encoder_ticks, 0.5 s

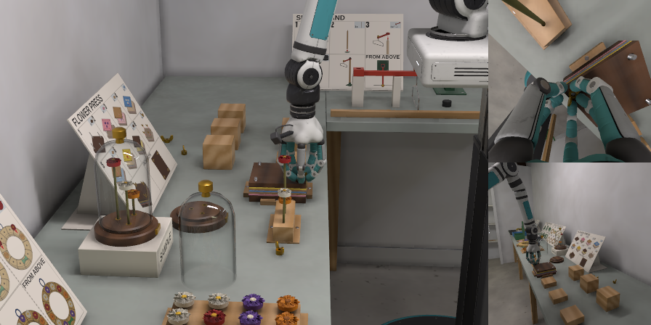R joints -28 45 120 0 15 119, 435 197 73, 0 0 -100, -2 -100 0, 25, tips 0 -19 147, 17 -10 146, 12 16 146, -9 20 147, -18 -6 146. Torso joints 864. Base. Camera 409 1856 730, 9 -93 -35, -100 -9 -1
1734,2555,3414,2046,2219,3402,25,0,-19,147,17,-10,146,12,16,146,-9,20,147,-18,-6,146,864,0,0,2048

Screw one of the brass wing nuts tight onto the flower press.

1733,2556,3410,2042,2224,3616,20,0,-20,147,20,6,145,12,15,146,-16,5,143,-18,-6,146,864,0,0,2048
